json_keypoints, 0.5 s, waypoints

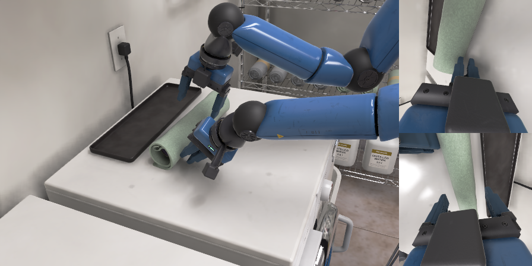R 581 -390 101, 25 -23 -94, 69 -64 34, 84. L 631 -291 29, 44 -61 -66, -60 35 -72, 12. Base. Camera 773 442 560, -19 -82 -54, -97 25 -5
{"right": {"points": [550.2, -362.1, 214.1, 544.9, -356.9, 83.5, 616.2, -423.3, 119.3]}, "left": {"points": [578.2, -217.6, 107.8, 621.8, -285.0, 17.3, 640.7, -296.1, 40.1]}, "base": [0.0, 0.0, 0.000]}

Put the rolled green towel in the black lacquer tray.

{"right": {"points": [564.7, -374.8, 158.2, 557.4, -367.1, 28.7, 626.0, -432.7, 59.4]}, "left": {"points": [578.0, -217.5, 107.9, 621.6, -284.9, 17.3, 640.5, -296.0, 40.1]}, "base": [-0.2, 0.1, 0.000]}
